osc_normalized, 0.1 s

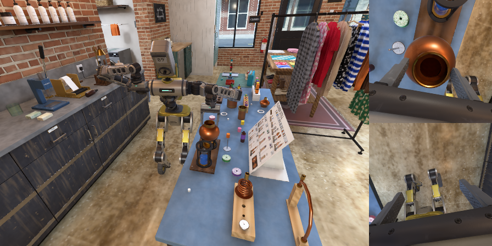R 315 -134 281, 0 0 -100, 0 -100 0, 110. L 418 328 181, 20 -2 -98, -12 -99 0, 83. Base. Camera 1363 323 751, -85 -14 -51, -13 99 -4

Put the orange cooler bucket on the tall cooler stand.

[0.000, 0.000, 0.000, 0.000, 0.000, 0.000, -1.00, 0.000, 0.000, 0.044, 0.000, 0.000, 0.000, -0.50, 0.000, 0.000, 0.000]
